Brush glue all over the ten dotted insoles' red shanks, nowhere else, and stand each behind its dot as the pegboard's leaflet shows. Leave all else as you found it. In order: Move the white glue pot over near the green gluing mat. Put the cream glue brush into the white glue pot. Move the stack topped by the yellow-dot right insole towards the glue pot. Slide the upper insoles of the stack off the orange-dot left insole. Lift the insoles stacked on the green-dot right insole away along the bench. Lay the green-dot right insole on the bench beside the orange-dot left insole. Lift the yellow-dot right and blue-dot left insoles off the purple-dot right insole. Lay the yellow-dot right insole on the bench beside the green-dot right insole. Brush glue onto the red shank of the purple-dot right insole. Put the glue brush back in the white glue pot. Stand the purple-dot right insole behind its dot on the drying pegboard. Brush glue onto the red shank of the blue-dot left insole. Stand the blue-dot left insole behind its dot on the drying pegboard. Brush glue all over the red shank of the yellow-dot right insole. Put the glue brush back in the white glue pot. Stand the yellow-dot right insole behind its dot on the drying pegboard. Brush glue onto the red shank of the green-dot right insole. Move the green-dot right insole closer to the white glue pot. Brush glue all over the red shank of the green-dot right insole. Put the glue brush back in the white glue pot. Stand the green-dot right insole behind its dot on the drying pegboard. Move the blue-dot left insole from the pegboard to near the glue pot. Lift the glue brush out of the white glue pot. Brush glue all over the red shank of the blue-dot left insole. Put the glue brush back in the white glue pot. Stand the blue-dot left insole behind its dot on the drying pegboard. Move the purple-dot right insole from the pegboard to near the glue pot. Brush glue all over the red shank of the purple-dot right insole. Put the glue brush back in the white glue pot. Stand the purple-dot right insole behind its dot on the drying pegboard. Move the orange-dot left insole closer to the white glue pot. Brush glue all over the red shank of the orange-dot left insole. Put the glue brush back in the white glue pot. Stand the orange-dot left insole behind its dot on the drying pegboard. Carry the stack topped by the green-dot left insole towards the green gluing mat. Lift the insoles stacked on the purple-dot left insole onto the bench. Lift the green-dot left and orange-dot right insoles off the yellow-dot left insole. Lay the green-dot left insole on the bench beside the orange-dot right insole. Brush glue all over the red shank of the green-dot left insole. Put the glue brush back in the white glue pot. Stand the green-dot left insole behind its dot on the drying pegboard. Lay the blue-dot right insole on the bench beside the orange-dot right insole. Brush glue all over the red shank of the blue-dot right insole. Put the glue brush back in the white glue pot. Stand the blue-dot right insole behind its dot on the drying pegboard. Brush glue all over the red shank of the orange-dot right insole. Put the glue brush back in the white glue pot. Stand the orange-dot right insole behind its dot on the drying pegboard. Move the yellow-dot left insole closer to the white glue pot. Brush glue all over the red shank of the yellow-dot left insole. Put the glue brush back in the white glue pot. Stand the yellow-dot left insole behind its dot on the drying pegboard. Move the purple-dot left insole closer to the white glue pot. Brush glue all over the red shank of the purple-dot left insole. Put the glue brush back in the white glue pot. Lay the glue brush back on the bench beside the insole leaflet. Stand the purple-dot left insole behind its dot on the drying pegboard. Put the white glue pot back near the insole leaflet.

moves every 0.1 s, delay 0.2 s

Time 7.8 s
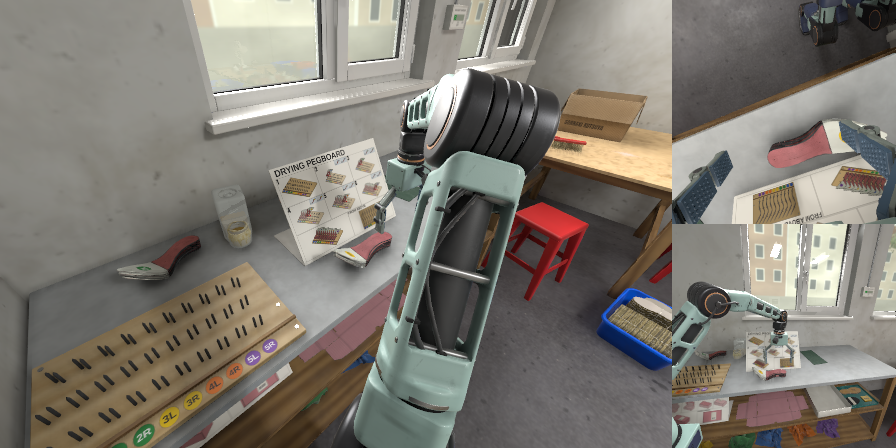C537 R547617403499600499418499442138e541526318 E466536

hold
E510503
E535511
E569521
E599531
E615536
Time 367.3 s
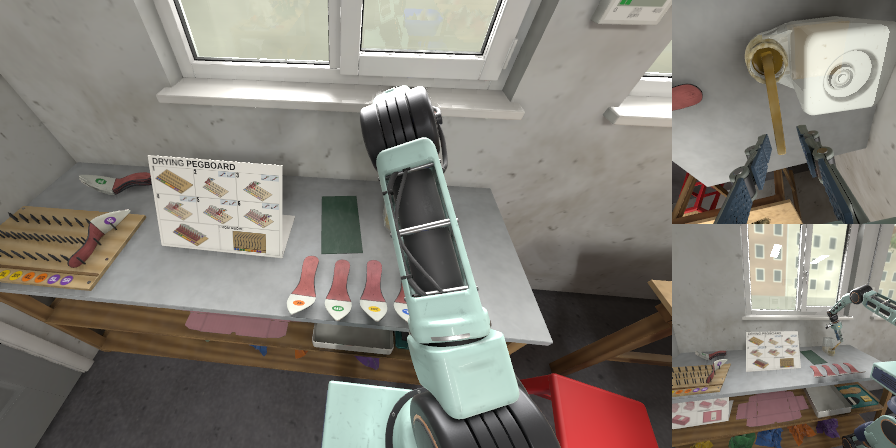C549 R572653410543590497508500600040e526554333 E506549

hold
R500499500
R497494500
R494487500500500501506
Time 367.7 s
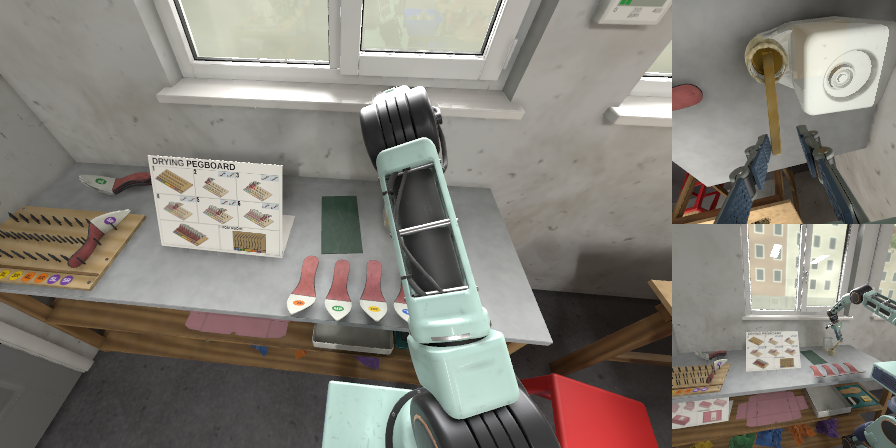C549 R572652410543590497508500600040e526554333 E506549

R495483500500500506500
R499482501501500512500
R508489500501500520500
R514496499502500526500
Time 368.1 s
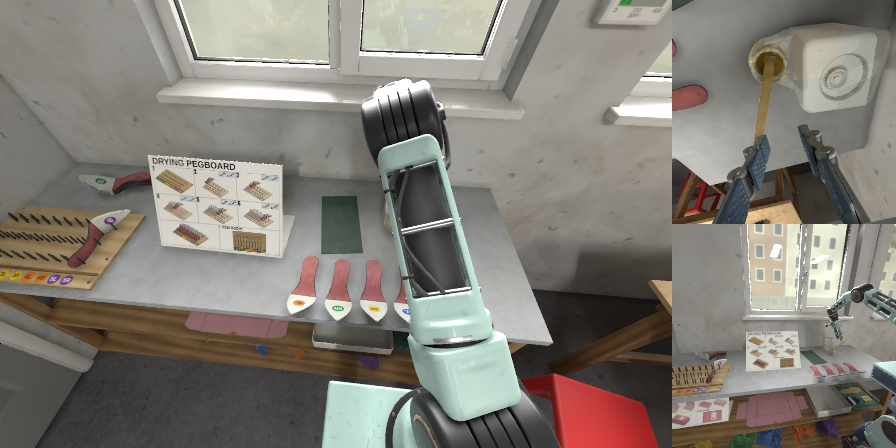C549 R571648410540592497508500600046e528551331 E506549

R517499500503500528500
R516499500503499527500
R512500500502499521500
R508500500501500513500
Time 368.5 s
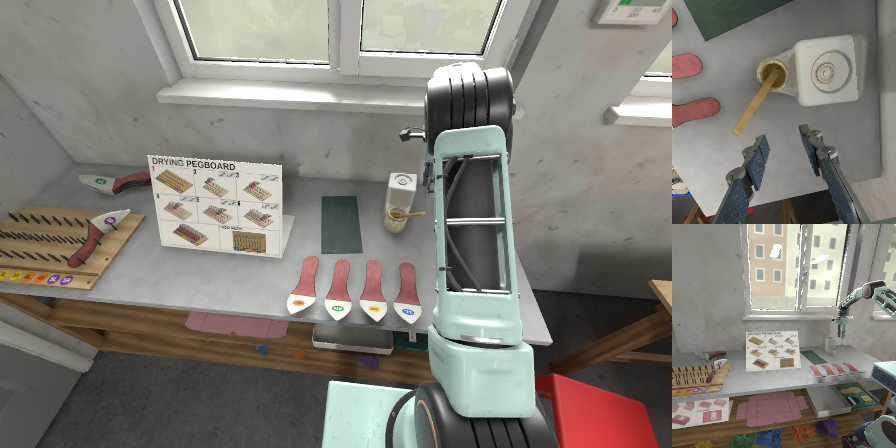C549 R574645410512599499508500600046e548546330 E506549

R502500500501500506500
hold
hold
hold
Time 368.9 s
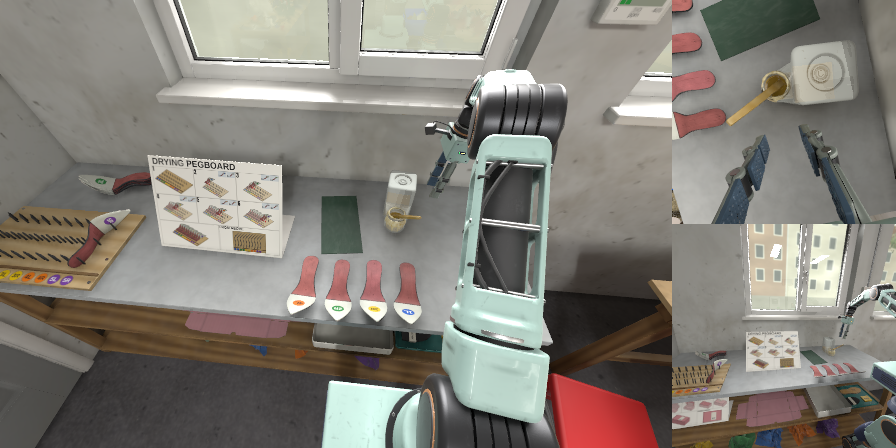C549 R579644410485599501507500600046e560549330 E506549

hold
hold
hold
hold
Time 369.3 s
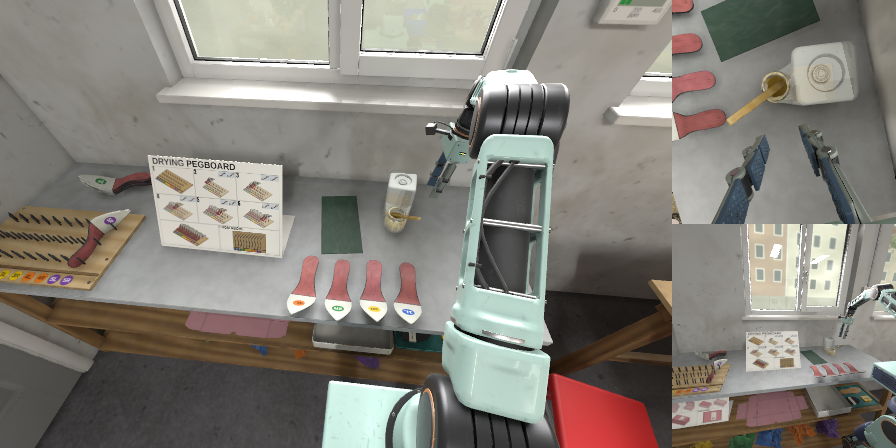C549 R579644410485599501507500600046e561549330 E506549

hold
hold
hold
hold
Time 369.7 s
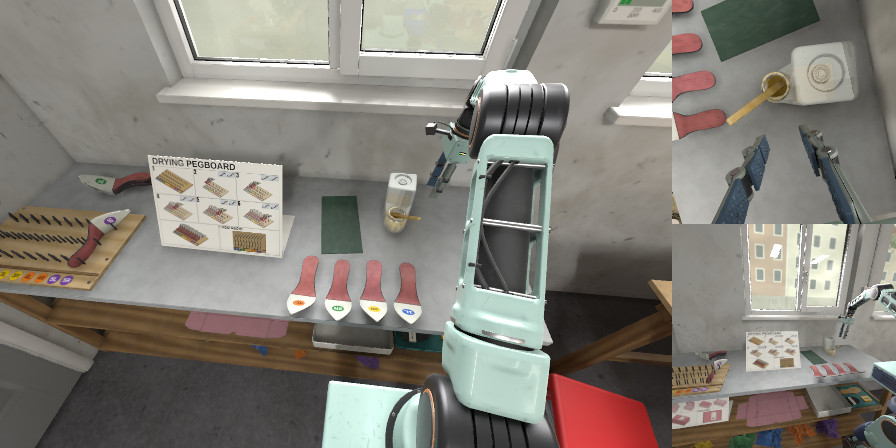C549 R579644410485599501507500600046e561549330 E506549

hold
hold
hold
hold
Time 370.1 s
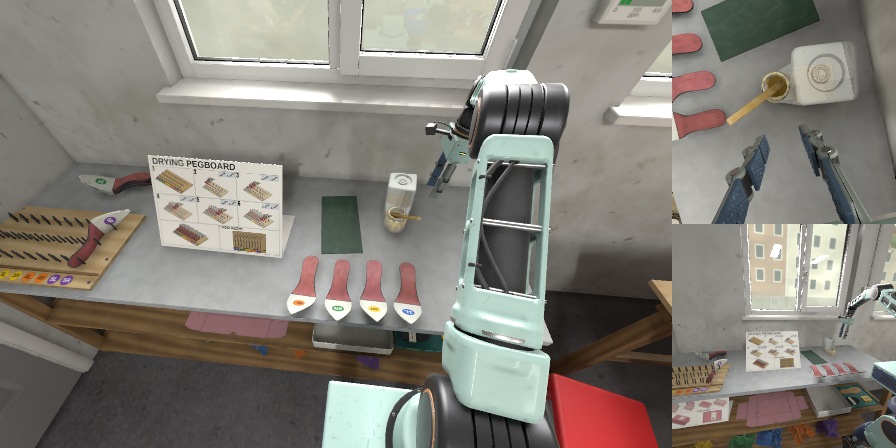C549 R579644410485599501507500600046e561549330 E506549

hold
hold
hold
hold
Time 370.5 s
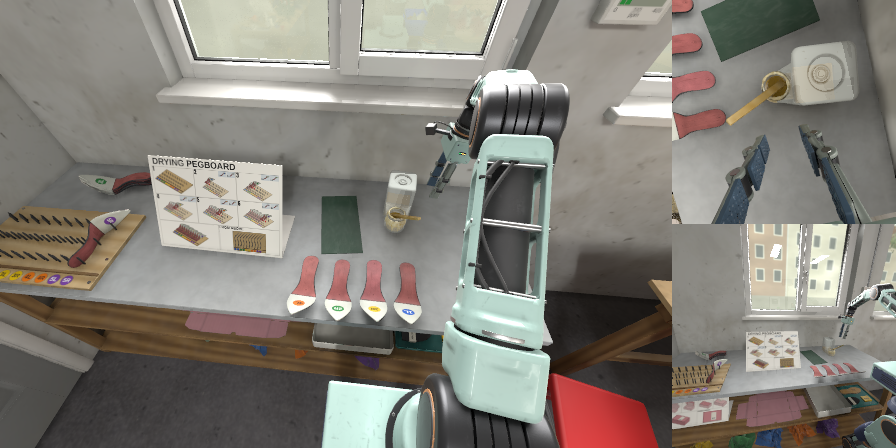C549 R579644410485599501507500600046e561549330 E506549

hold
hold
hold
hold
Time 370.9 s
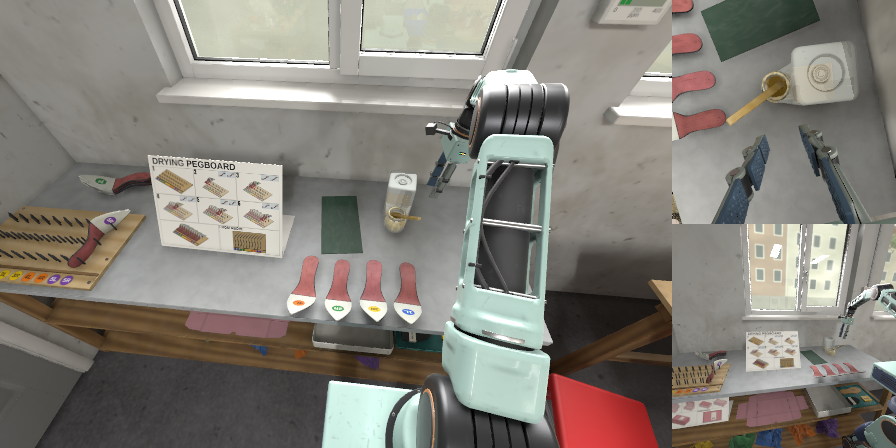C549 R579644410485599501507500600046e561549330 E506549

hold
hold
R505501497500505501500
R510501494501511502500
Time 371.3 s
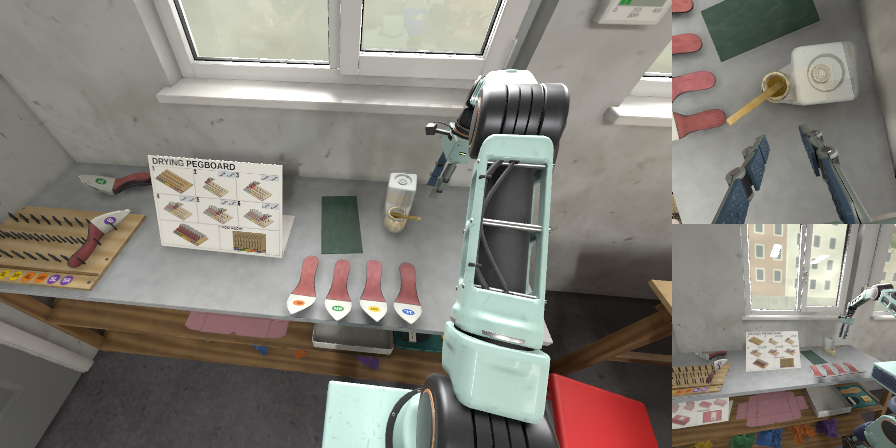C549 R579644410485599501507500600046e561549330 E506549

R518501490503518504500
R524501485504525505500
R528501481503529505500
R528500479503530505500
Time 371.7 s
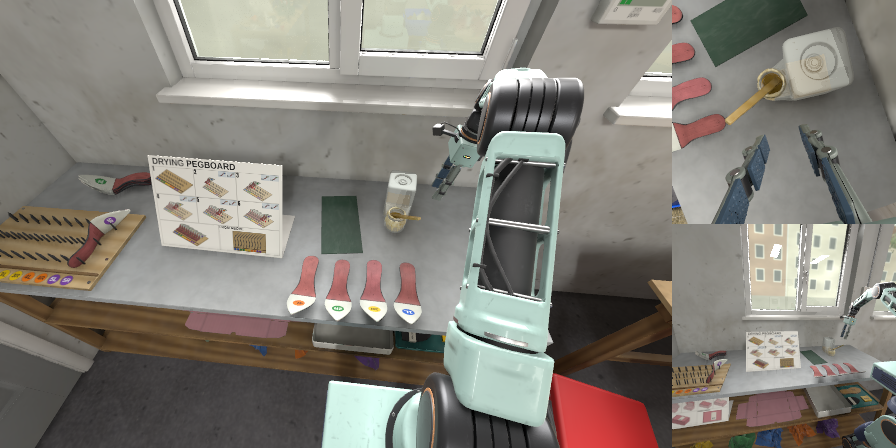C549 R583645408482598506523498597046e563546327 E506549

R527501477503530505500
R527501474503530505500
R526501473502530505500
R524501474502528504500
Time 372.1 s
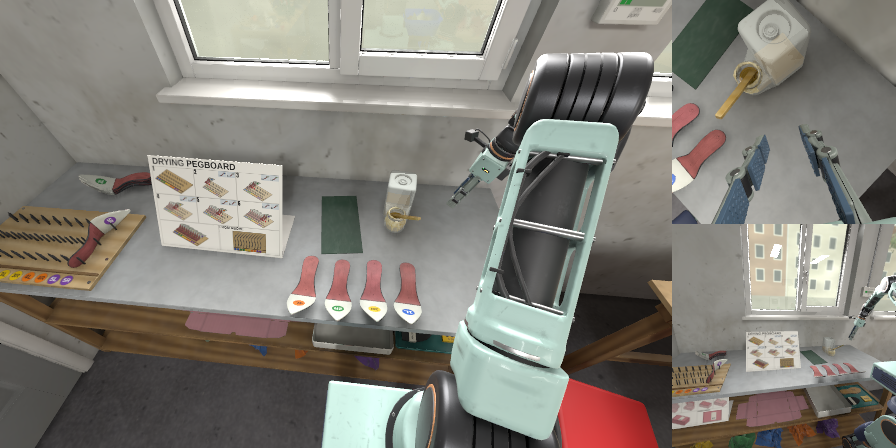C549 R595645399480596519564498577046e567537319 E506549

R518501479501521503500
R511500486500513502500
R505500494500506501500
R501501498
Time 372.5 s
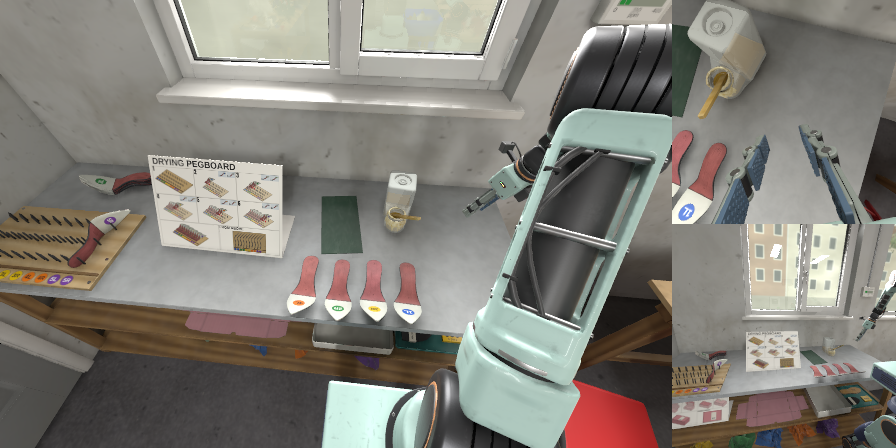C549 R606646388484594530589501545046e569530312 E506549

hold
hold
B500502500
B500506500
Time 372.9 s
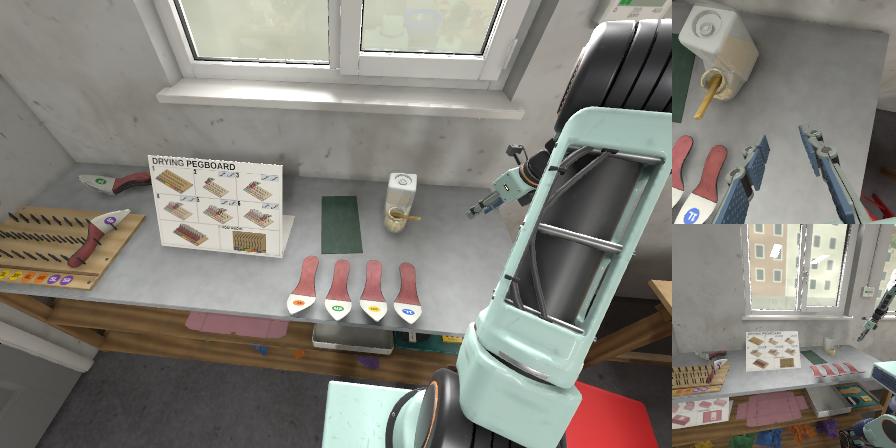C549 R607646386485594531592501540046e569529311 E506549

B499512500
B499518500
B499524500
B499528500
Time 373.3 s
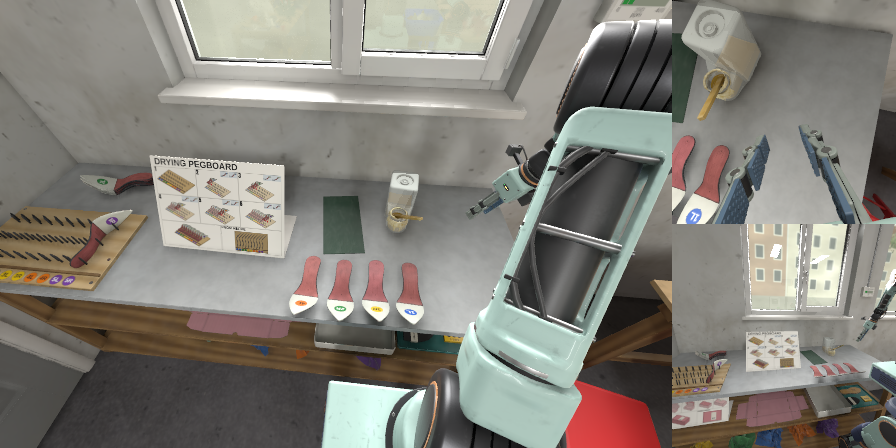C549 R607646386485594531591502541046e569529311 E506549

B499531500
B498534500
B498535500
B498534500
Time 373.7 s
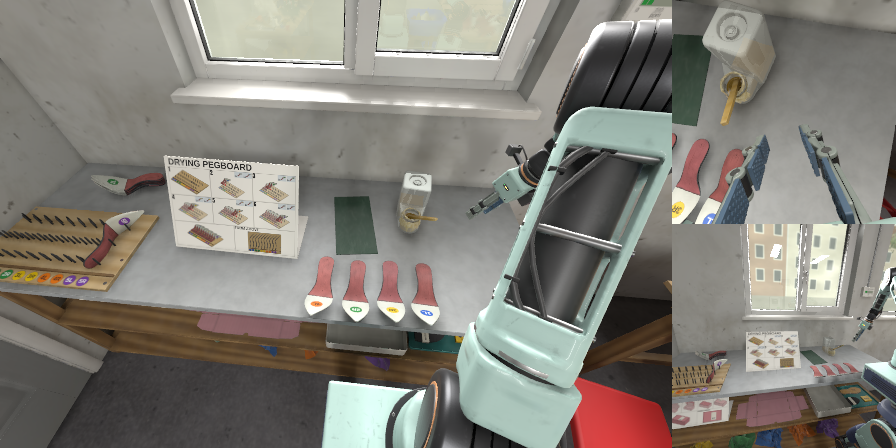C549 R607646386485594531591501541046e569529311 E506549

B499532500
R501500500 B499529500
B499526500
B499521500
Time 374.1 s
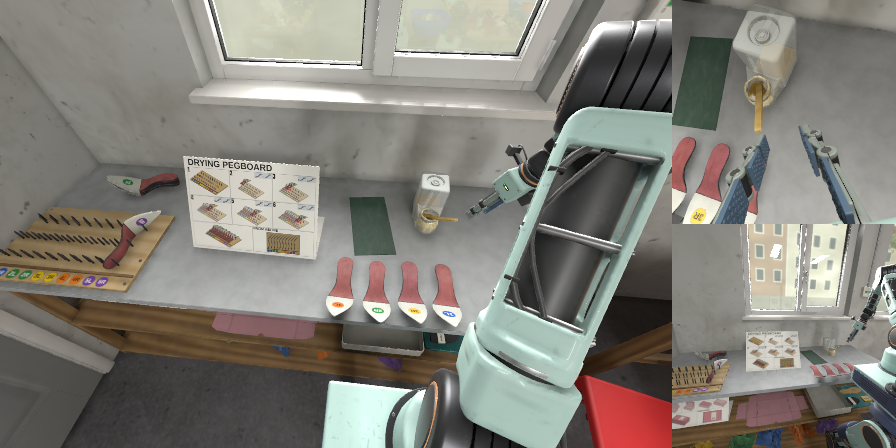C549 R607646386485594531591501541046e569529311 E506549

B499515500
B500508500
hold
hold
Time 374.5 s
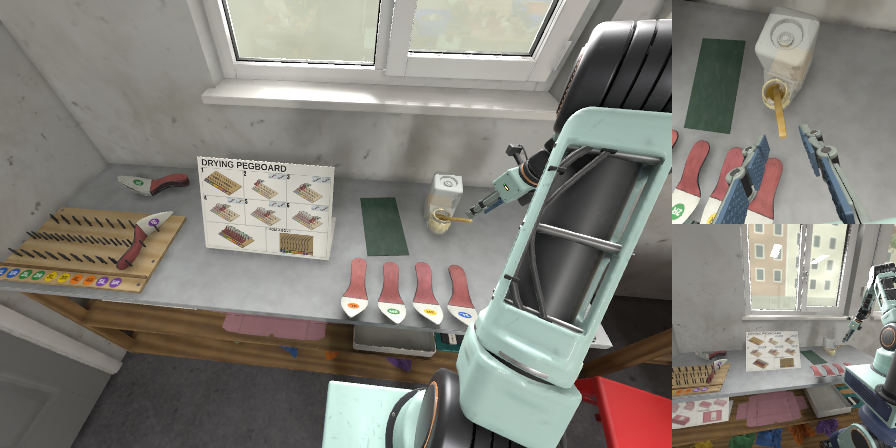C549 R607646386485594531591501541046e570529311 E506549

hold
hold
hold
R499508501500499499490
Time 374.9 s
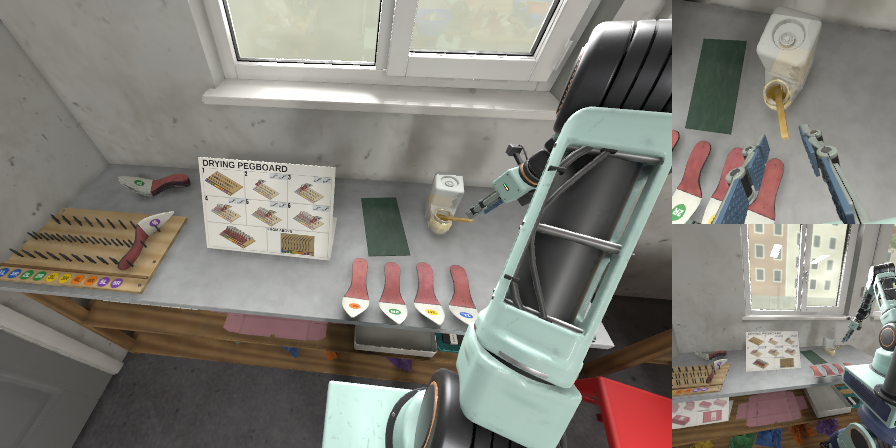C549 R607646386485594531591501541046e569529311 E506549

R499516502500497498500
R498521503
R498522505501498499500
R497522505
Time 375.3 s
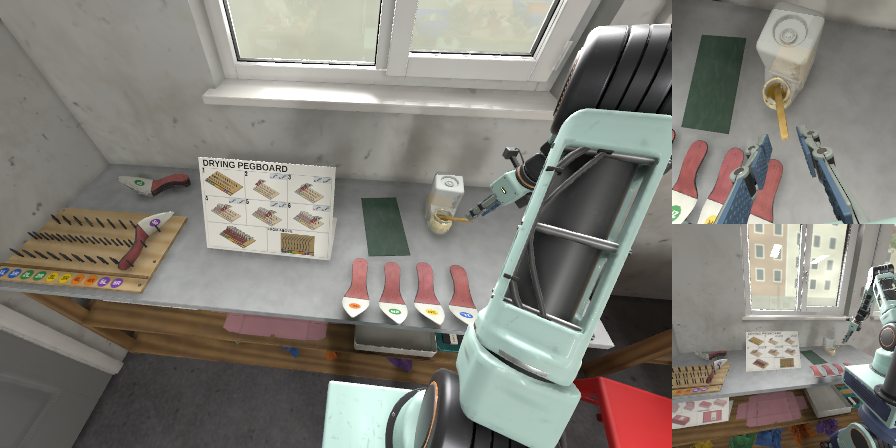C549 R607649387486594530590500543036e570531312 E506549

R497519506
R497517506
R498514505
R499508502
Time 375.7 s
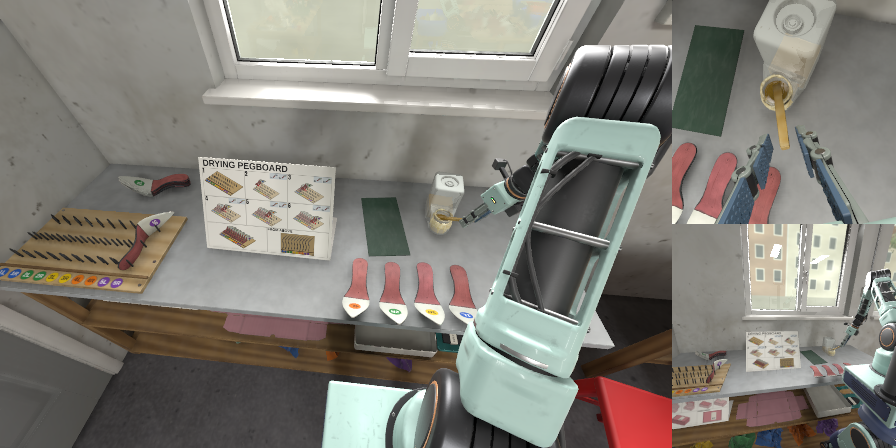C549 R605659389486594531590499544036e572535316 E506549

hold
R500500500
R500500500500500500473
hold
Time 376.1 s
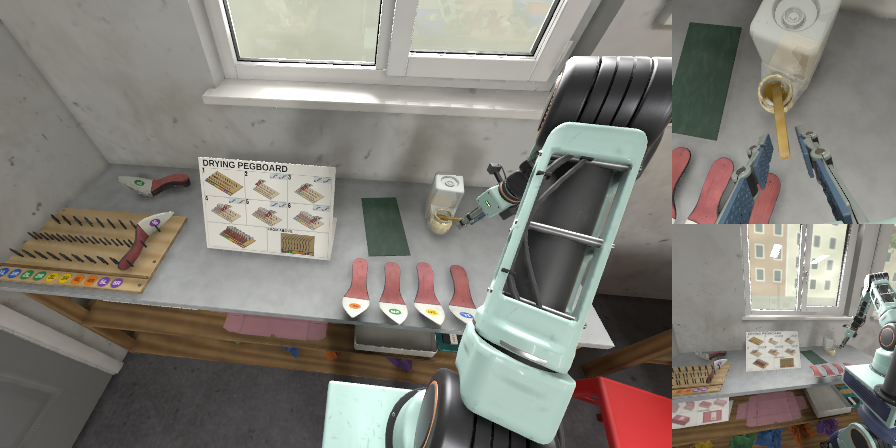C549 R605662390486594531590499544036e573538318 E506549

hold
hold
hold
hold
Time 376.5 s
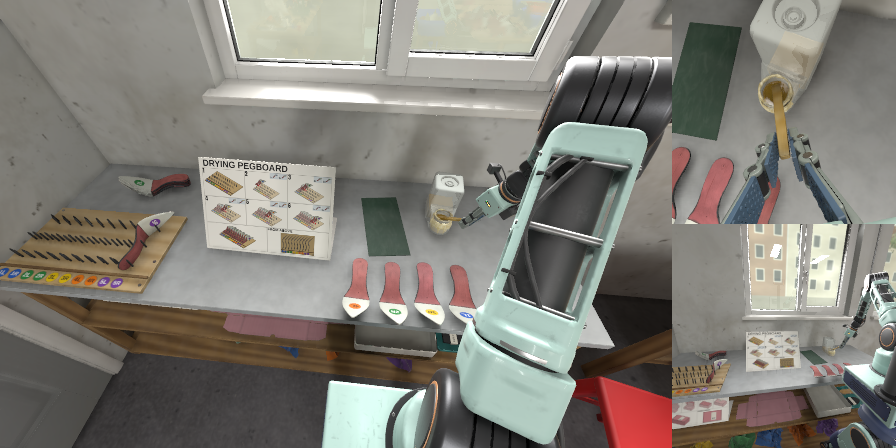C549 R605662390486594531590499544014e573538318 E506549

R500500500500500500496
R500500500500500500504
hold
hold
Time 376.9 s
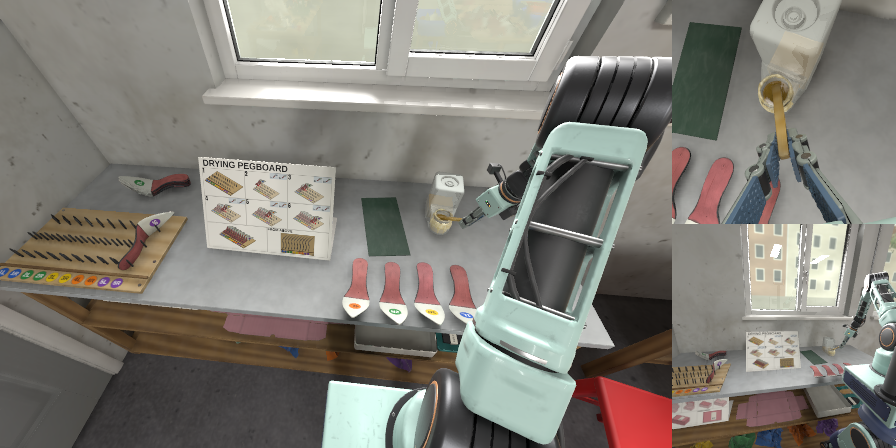C549 R605662390486594531590499544013e573538318 E506549

hold
hold
R502496496
R503492493499500500500
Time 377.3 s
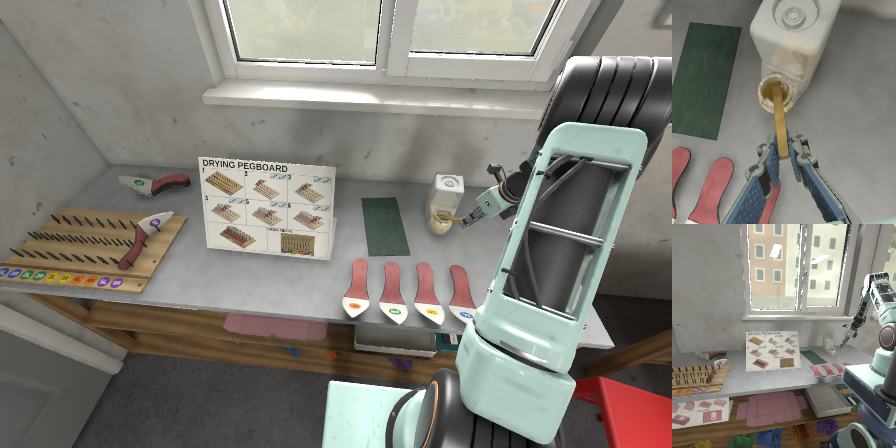C549 R605662390486594531590499544013e573538318 E506549

R502489495496500498500
R499488502492500497500
R495488508489500495500
R494488511488501494500
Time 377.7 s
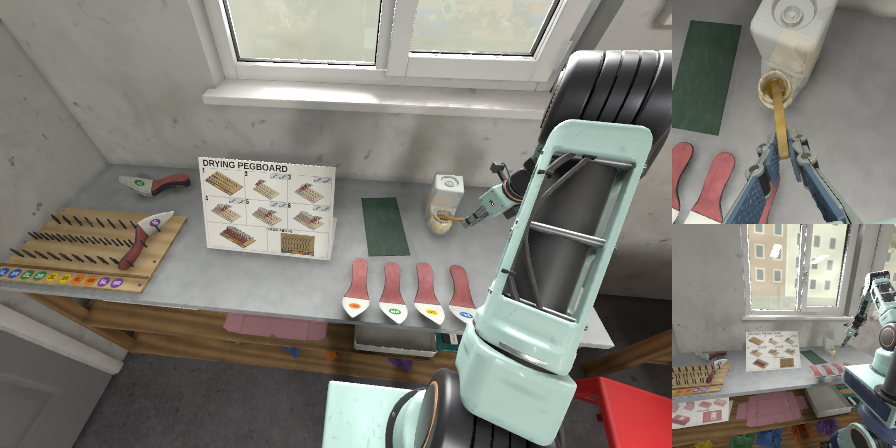C549 R606660388487595528590499544013e571536317 E506549

R494488511488501494500
R495489511488500495500
R495489512488500495500
R494488512488501494500
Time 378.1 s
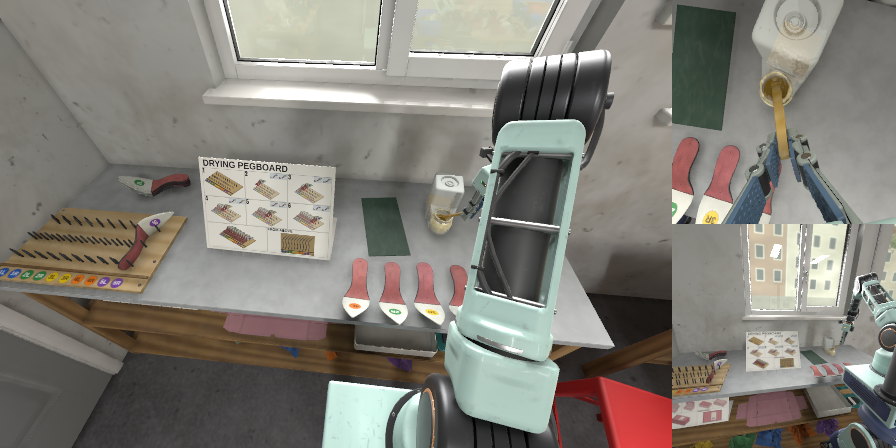C549 R604654392495599512590500544013e561540324 E506549

R494486509489501494500
R496484506491500495500
R500480501494500498500
R501477498497500499500
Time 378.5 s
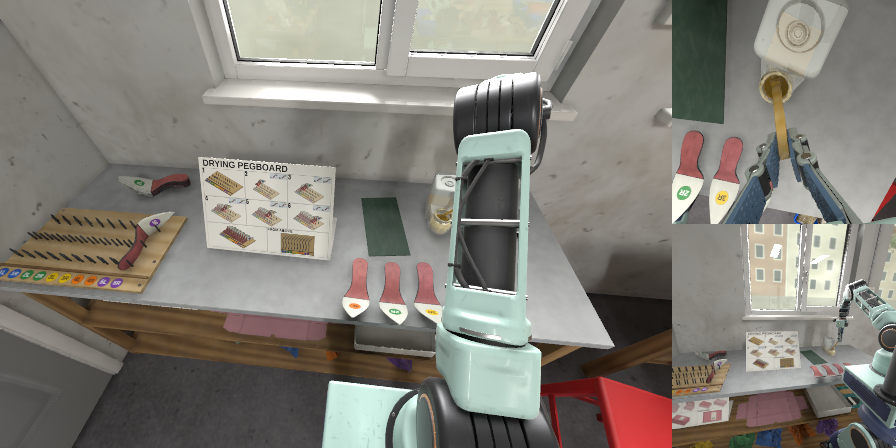C549 R601648397503600493590500543013e555549331 E506549

R502481497499500500500
R501487498
R501493499499500500500
R500496499
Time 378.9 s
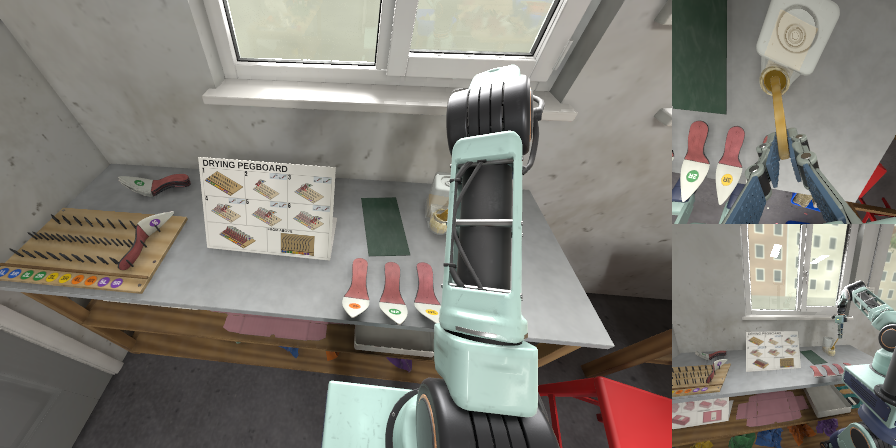C549 R601640397506599488590500543013e554549331 E506549

R500498500
R500497500
R500497500
R500497499
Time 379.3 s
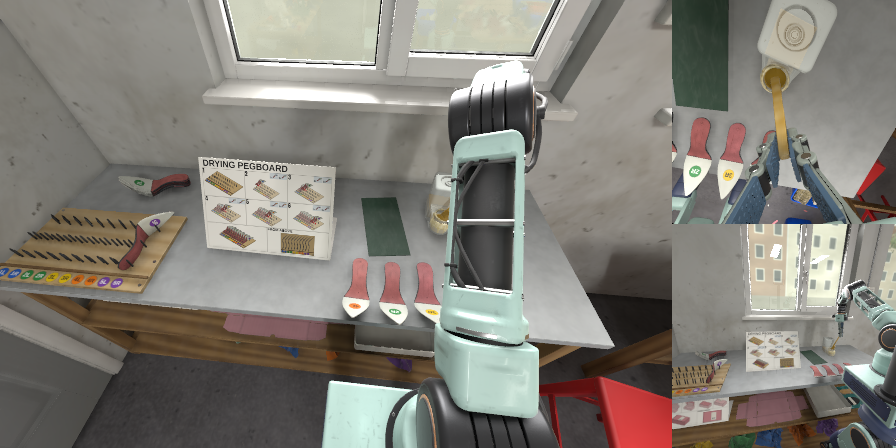C549 R601637396506599487590500543013e554548331 E506549

R500497500
R500497500
R500497500
R500497500
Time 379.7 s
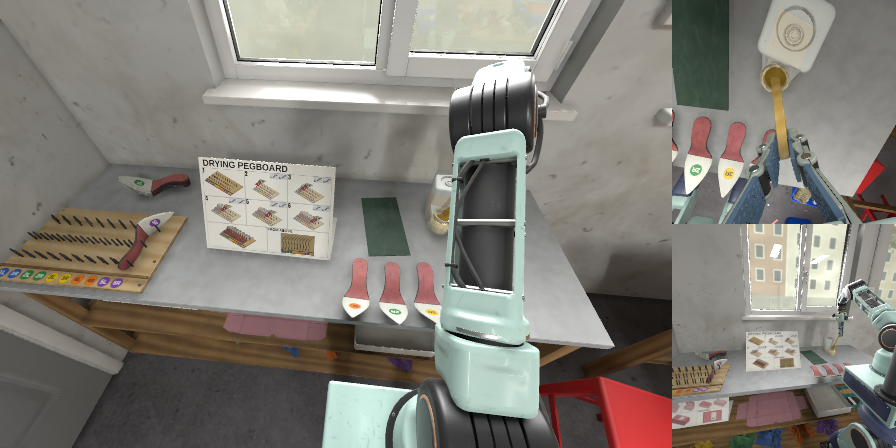C549 R601636396506599487590500543013e554548331 E506549

R500497500
R500497500
R500496500
R500496500
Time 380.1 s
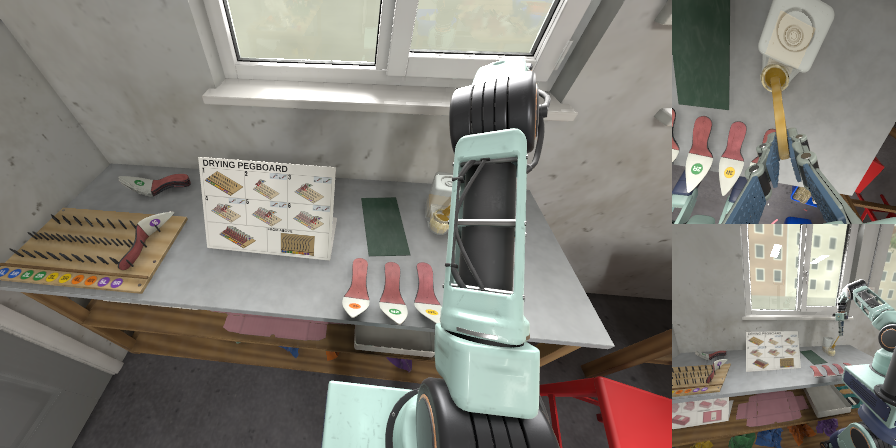C549 R601635396506599487590500543013e554547330 E506549

R500497500
R500497499
R500497499
R500496500
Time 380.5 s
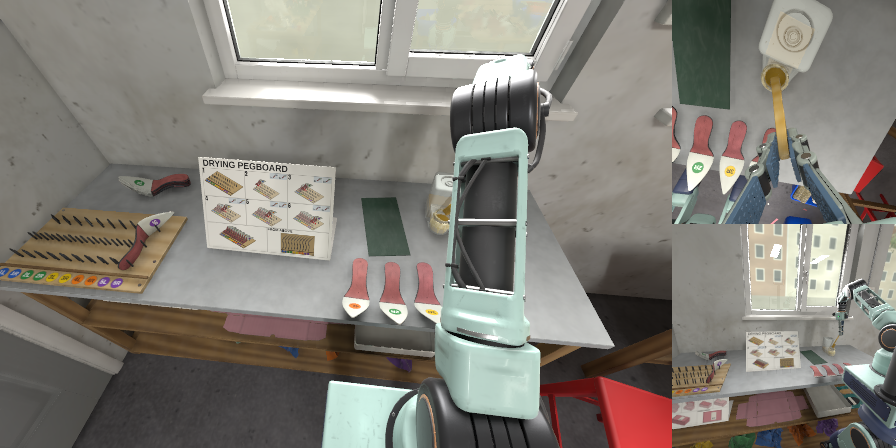C549 R601633396506599487590500543013e554547330 E506549

R500492500
R500490497501499502500
R500495491502494507500
R500504484502490512500
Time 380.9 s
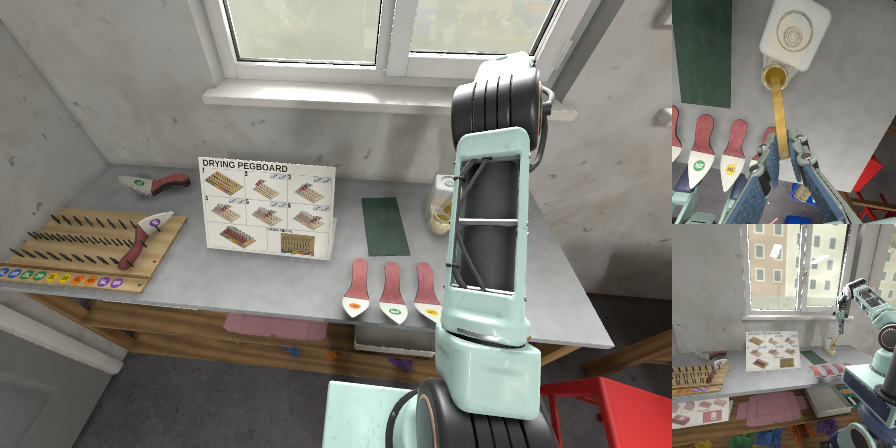C549 R601631396506599487590500543013e554546330 E506549

R500510480503489514500
R499512480504489514500
R499513481504489514500
R500515481505488514500
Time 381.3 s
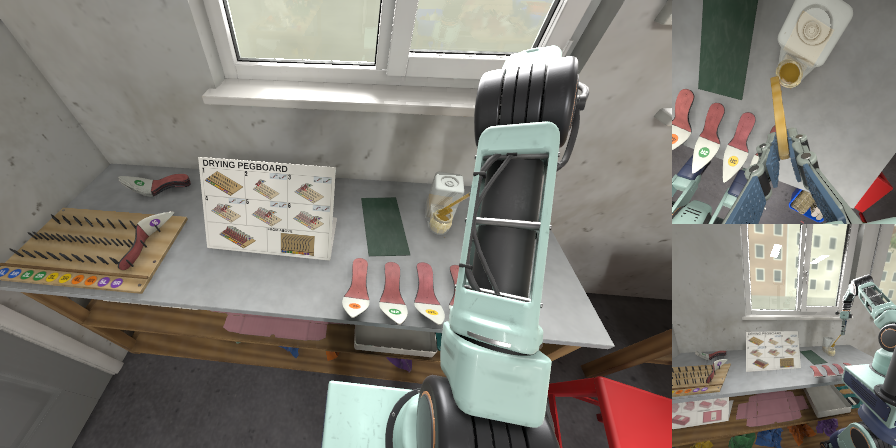C549 R601631391495599490585510552013e559541325 E506549

R500517480506488514500
R499517480506489514500
R499518481507490514500
R499520481507490513500
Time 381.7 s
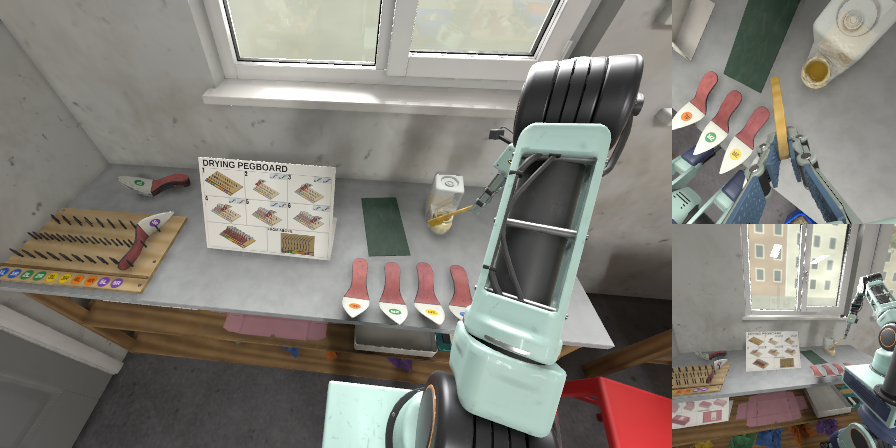C549 R601638381473596495568523569013e569539321 E506549

R500520480508489513500
R500521480509489513500
R500522480509490513500
R499524480510491513500
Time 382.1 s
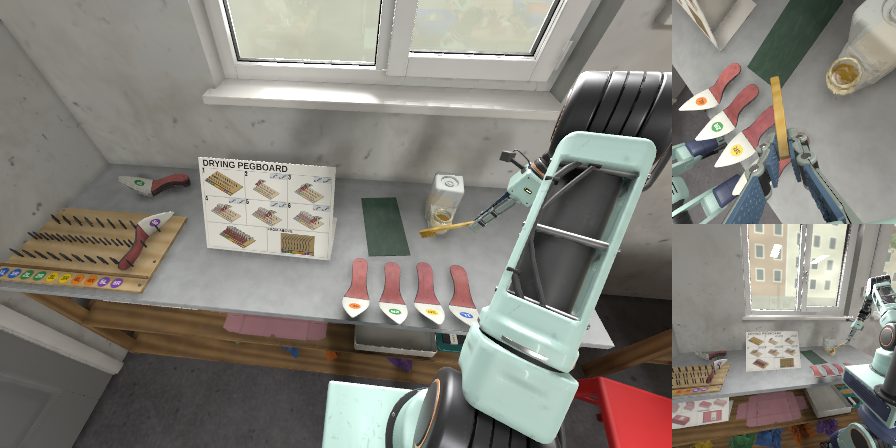C549 R601647373454589499551527582013e580542318 E506549

R500525481510491512500
R500525481511492512500
R500526481511492512500
R500527481512492511500
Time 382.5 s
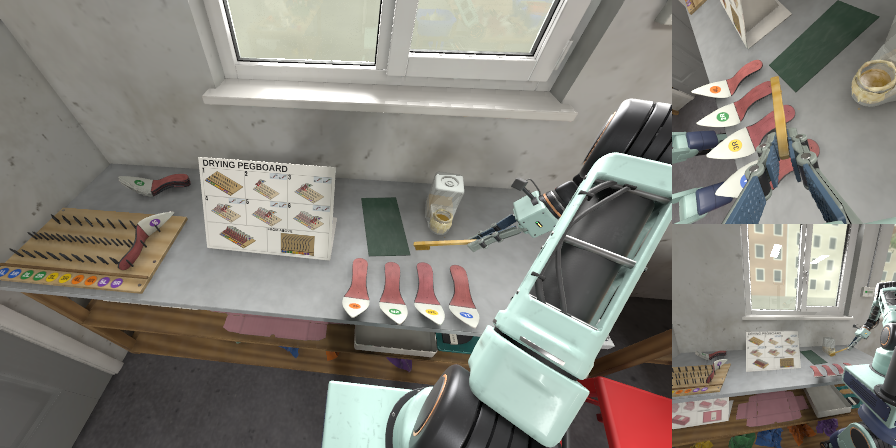C549 R601657364438578503533522592013e592549315 E506549

R500529481512493511500
R499530480512494511500
R500526484510495509500
R500520489508496506500
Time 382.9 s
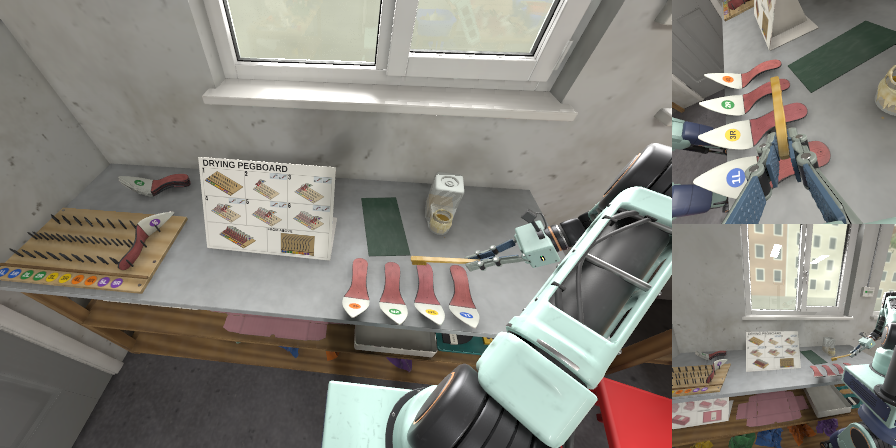C549 R601667357426566507520512597013e605562311 E506549

R500511494504498503500
hold
hold
hold
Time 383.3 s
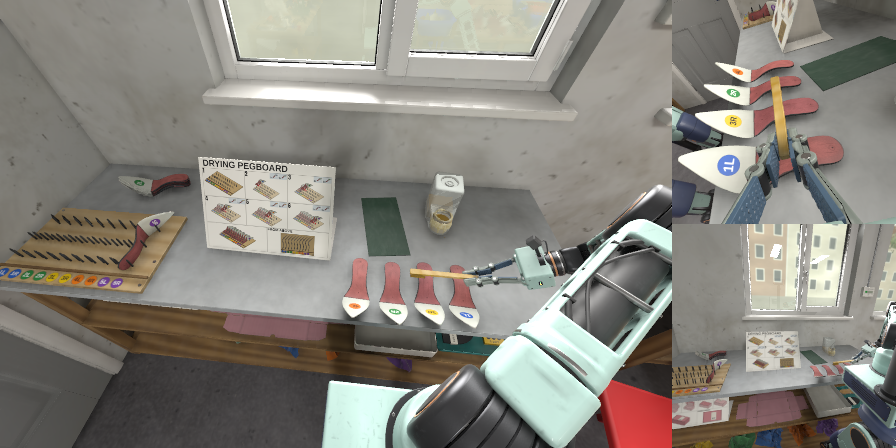C549 R601678350417555510513500599013e612573308 E506549

B500499500
B500496500
B500490500
B501483500
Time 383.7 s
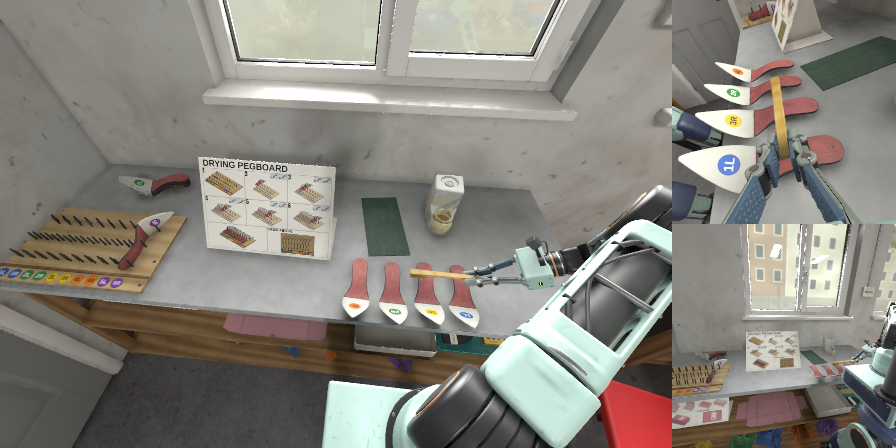C549 R601678350417555510513500599013e612573308 E506549

B501478500
B501473500
B501469500
B501467500
